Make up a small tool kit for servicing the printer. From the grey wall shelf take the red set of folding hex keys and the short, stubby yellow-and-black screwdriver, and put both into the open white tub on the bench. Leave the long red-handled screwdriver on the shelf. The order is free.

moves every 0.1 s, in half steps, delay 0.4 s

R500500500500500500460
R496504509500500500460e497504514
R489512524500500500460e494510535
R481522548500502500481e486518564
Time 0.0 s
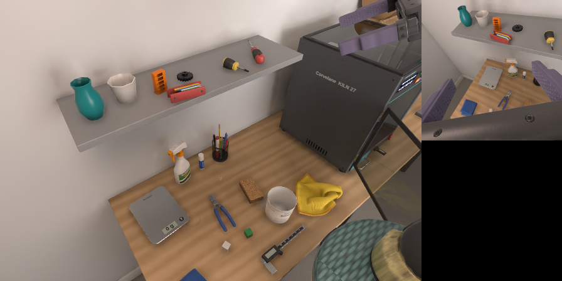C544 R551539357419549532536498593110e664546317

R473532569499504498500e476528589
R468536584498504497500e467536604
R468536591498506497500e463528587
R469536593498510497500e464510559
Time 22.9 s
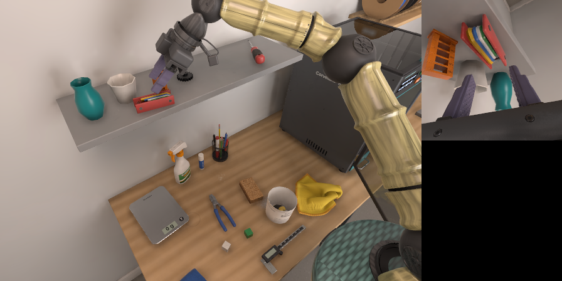C544 R457580386436577491524509403050e566557369

R492522495
R496512498
hold
hold
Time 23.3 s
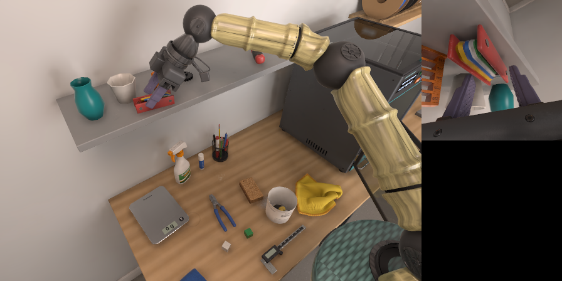C544 R451590385436577491524509403050e563561371

R503498501
R503498501500500500460
R501498502500500500460
R500498500500500500460
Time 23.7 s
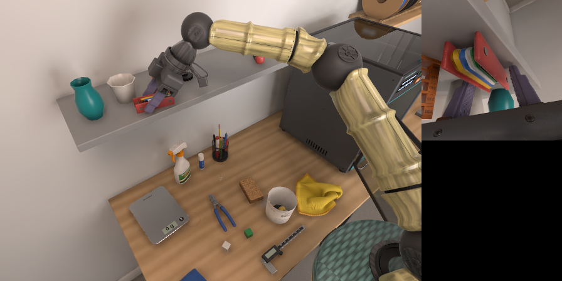C544 R450593384436577491524509403050e562562371

R500502500500500500490
R499498498500500500490
R502482496500500500490e499500498
R509460492
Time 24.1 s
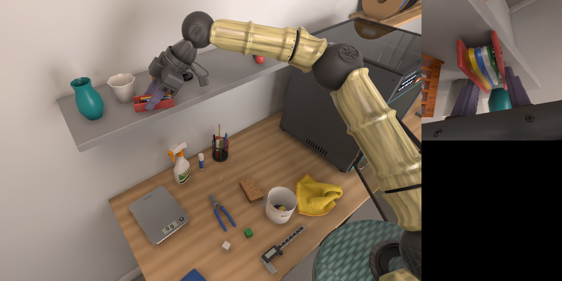C544 R451592385436577491524509403036e562562371

R530440483
R554432477
R583452481500502500500
R600484489498504501500
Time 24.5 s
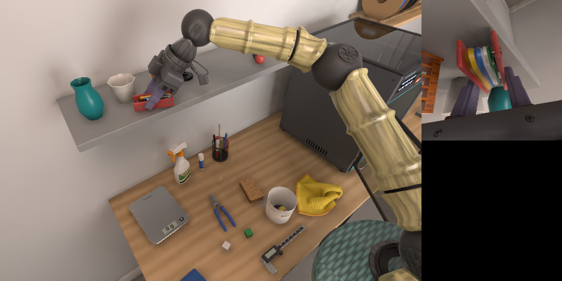C544 R451590384436577491524509403036e562562371

R605516497498510501500e616484507
R601536502497516499500
R598548504498520497500
R593556505497524492500
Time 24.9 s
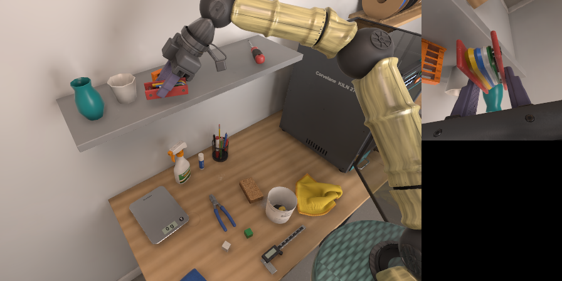C544 R464579380436577492523509403036e573554369

R590564507497528488500
R588568508498528482500e552470467
R585570510498528478500
R579570509497528476500
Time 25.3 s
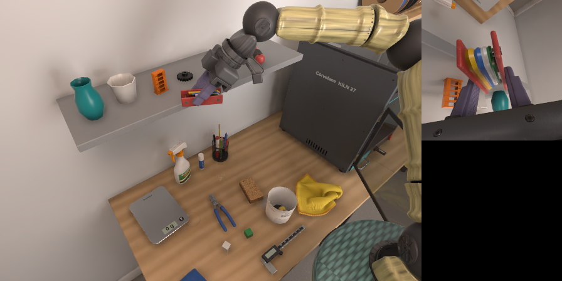C544 R483586381436577498513508401036e597550368

R577570506494528475500
R577570501492526477500
R578572503492526477500e500488488
R574576508491528475500e494494494
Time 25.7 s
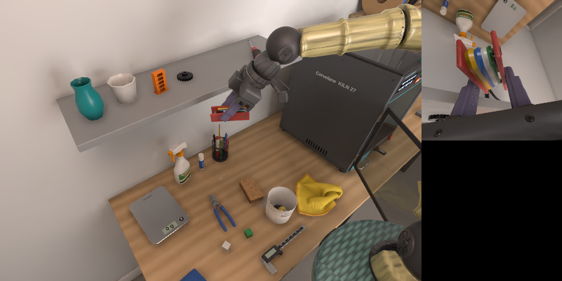C544 R504603383448585510490506401036e610543361

R571576507489526476500
R570578503488526477500
R568578499488526477500
R564580497488526477500e483518522
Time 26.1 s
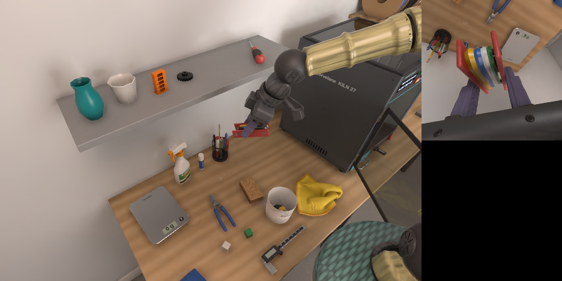C544 R520619383466593514471504404036e611538356

R561582495486526478500
R561584495484526479500
R558586491483522480500
R556590488484516482500e492554543
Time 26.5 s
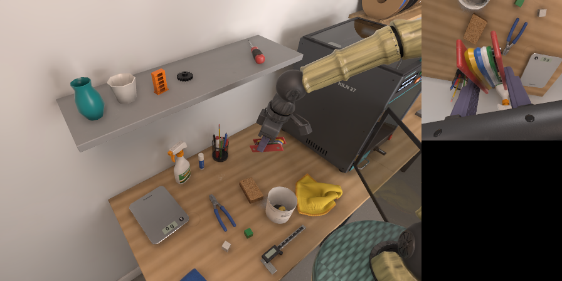C544 R534635384483598510455502411036e608539357

R555592486485510481500e493562545
R550590485488506484500e489562542
R540588484491502489500e490558537
R527578483493500493500e489552531
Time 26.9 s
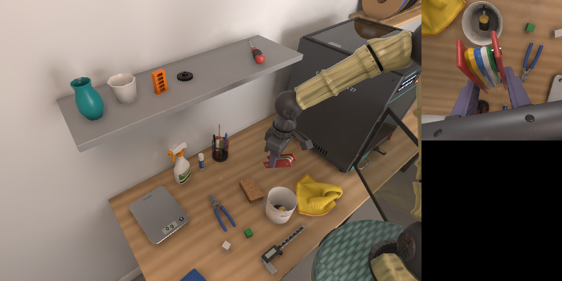C544 R548656383502600498438500422036e605546365

R518558484e490540521
R510536489e491524513
R504516495e499512506
R502504499
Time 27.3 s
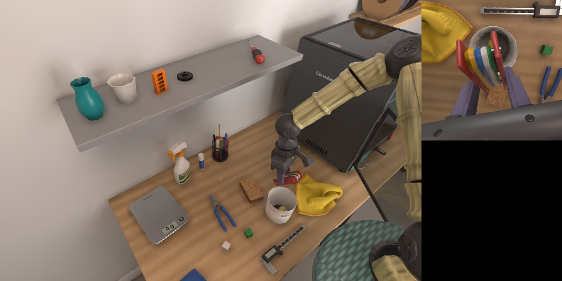C544 R558677380511599489435499424036e604560374

hold
hold
hold
hold
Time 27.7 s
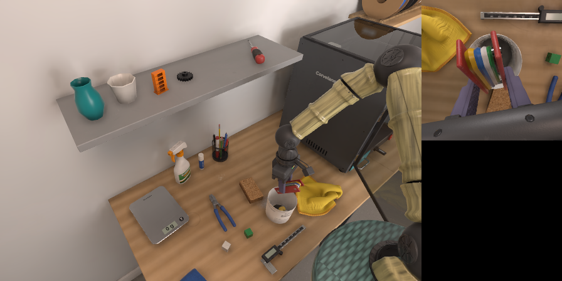C544 R560684378512599488435499424036e602566377

hold
R500496500
hold
hold
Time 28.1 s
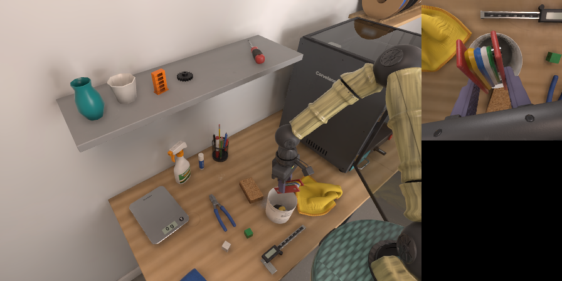C544 R560684378512599489435499424036e602566378

hold
hold
R502514499504500502500
R500532500509500506500
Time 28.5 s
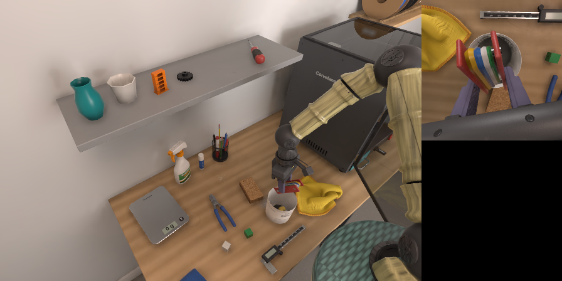C544 R559684378512599489435499424036e602566377

R499552498
R501564494e488550522
R500566496500498500500
R498560501
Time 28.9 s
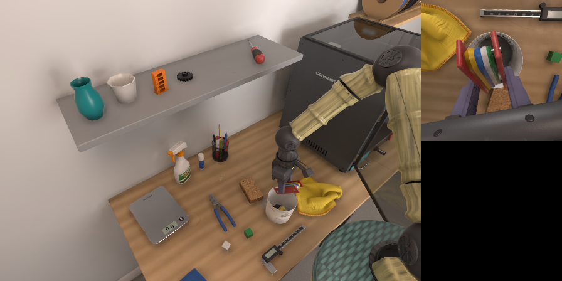C544 R559686379511599491435500424036e602566378

R496548500
R499538498
R502528499
R502522499501500502514
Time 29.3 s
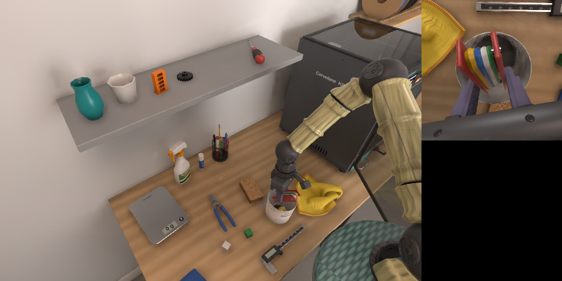C544 R560698378510599492435500424036e599576382

R500512500
hold
R503500501
hold
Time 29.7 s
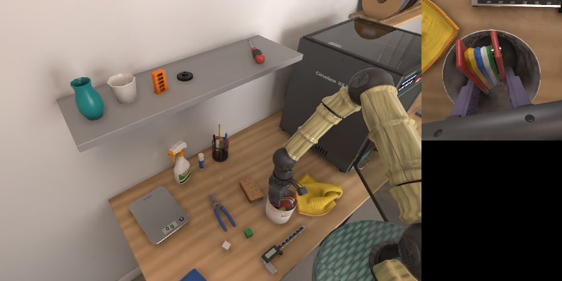C544 R559708378509599492435500424037e596583384

hold
hold
R500478500e507486496
R500454500e512464490
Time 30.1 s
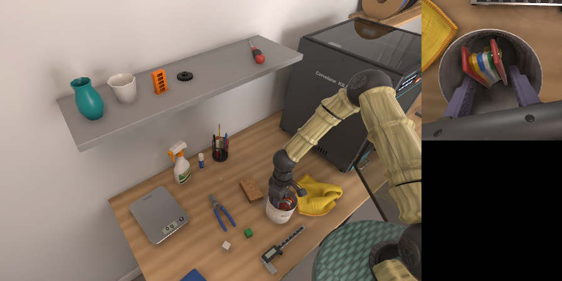C544 R559709378509599493435500424050e596584384

R500424500e519438481
R499402498e522420472
R499390498e524412463
R499392498499500498540e525418461
R500396500499500498540e526426460
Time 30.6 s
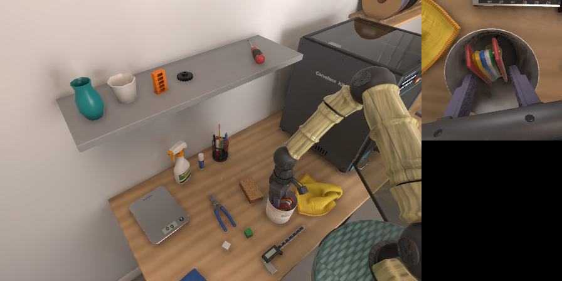C544 R560704378509599493435500424050e597581383

R500410500498500501540
R500432500498500501537
R502454496
R502476499
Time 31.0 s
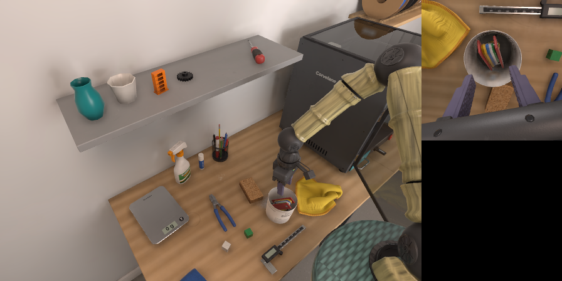C544 R559682378509599493435501424051e602563376

hold
hold
hold
R500500500
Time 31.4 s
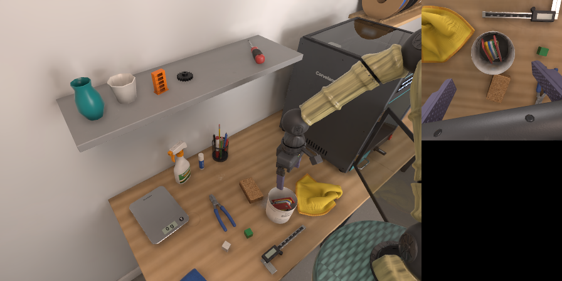C544 R560667377509599493435500424110e606552369

hold
hold
R499500498
hold
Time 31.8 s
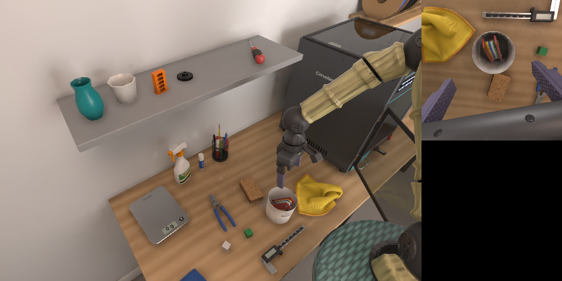C544 R560666378509599492435500424110e607551368

hold
hold
hold
hold
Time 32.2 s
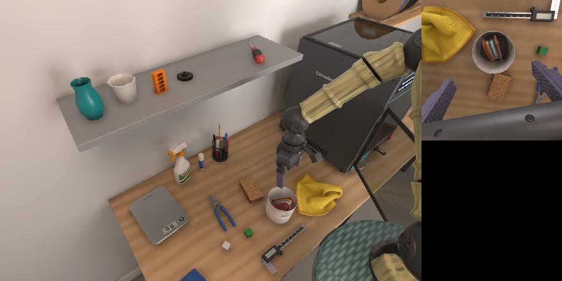C544 R559666378509599492435500424110e606551368

hold
hold
R502498499
hold
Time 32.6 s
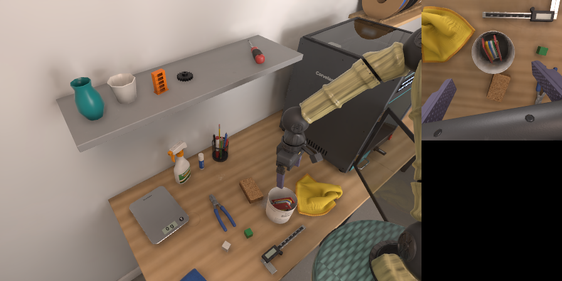C544 R559666378509599492435500424110e606551368

hold
hold
hold
hold
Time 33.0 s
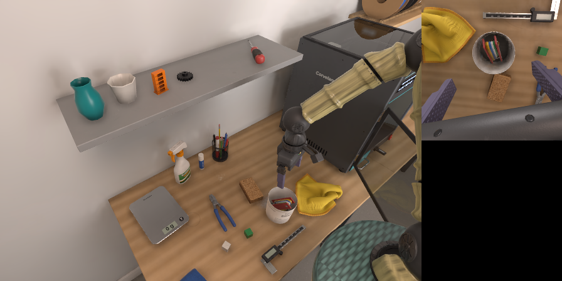C544 R560666378509599492435500424110e607551368

R499500498
hold
hold
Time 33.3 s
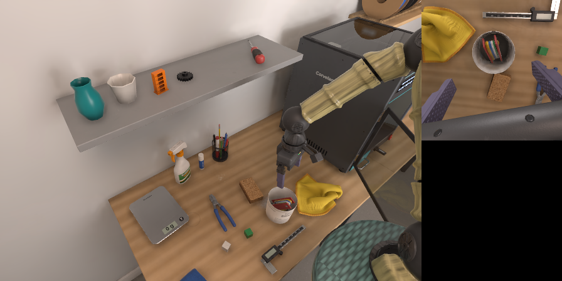C544 R560666378509599492435500424110e607551368

hold
hold
hold
hold
hold
R503498498
done
